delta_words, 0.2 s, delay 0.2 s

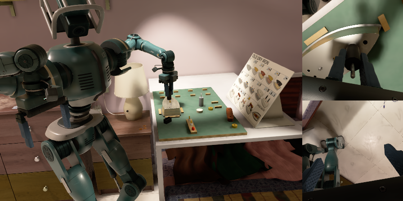R -302 328 616, 0 100 0, -56 0 -83, 110. L 69 506 1334, 0 100 0, 69 0 73, 24. Base. Camera 603, -2 38 93, 100 6 0

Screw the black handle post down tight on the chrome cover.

R right 0 L right 0 tipaway 0 open 15 B500500500
